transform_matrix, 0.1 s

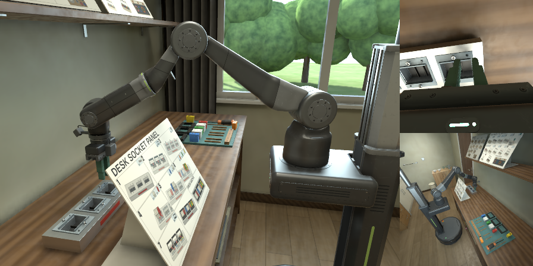R 728 135 82, 0 0 -100, -5 -100 0, 20. Base. Camera 213 969 541, 20 -93 -32, -98 -21 0
matrix: 0.999 -0.049 0.003 0.728 -0.049 -0.999 -0.001 0.135 0.003 0.001 -1.000 0.082; gripper: 0.020
base: 0.000 0.000 0.000

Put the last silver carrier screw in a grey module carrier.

matrix: 0.987 -0.158 0.002 0.701 -0.158 -0.987 -0.002 0.078 0.003 0.001 -1.000 0.089
